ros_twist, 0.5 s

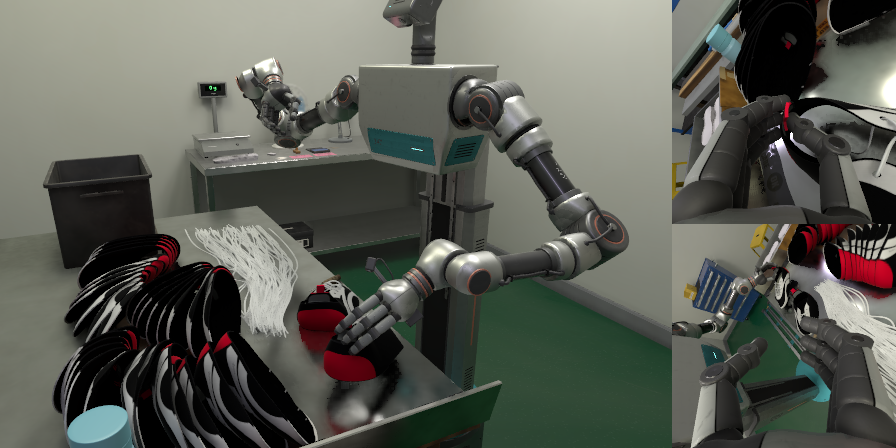R 352 -231 437, 25 79 -56, 54 -60 -59, 38, tips 0 -29 145, 23 27 147, 0 27 147, -23 27 147. L 583 372 121, 84 -20 -50, -50 -64 -59, 0, tips 0 9 144, 23 -2 144, 0 -9 146, -23 -7 146. Base. Camera 1072 1011 611, -55 -77 -32, -81 59 -1

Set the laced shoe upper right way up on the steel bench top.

right_twist: {linear: {x: -0.005, y: 0.003, z: 0.006}, angular: {x: -0.04, y: -0.01, z: 0.01}}
right_gripper: {position: 0.038}
right_thumb: {thumb_x: 0.000, thumb_y: 0.000, thumb_z: 0.000}
right_index: {index_x: 0.000, index_y: 0.000, index_z: 0.000}
right_middle: {middle_x: 0.000, middle_y: 0.000, middle_z: 0.000}
right_ring: {ring_x: 0.000, ring_y: 0.000, ring_z: 0.000}
left_twist: {linear: {x: 0.001, y: 0.000, z: -0.011}, angular: {x: 0.00, y: 0.00, z: 0.00}}
left_gripper: {position: 0.000}
left_thumb: {thumb_x: 0.000, thumb_y: 0.000, thumb_z: 0.000}
left_index: {index_x: 0.000, index_y: 0.000, index_z: 0.000}
left_middle: {middle_x: 0.000, middle_y: 0.000, middle_z: 0.000}
left_ring: {ring_x: 0.000, ring_y: 0.000, ring_z: 0.000}
cmd_vel: {linear: {x: 0.000, y: 0.000}, angular: {z: 0.000}}
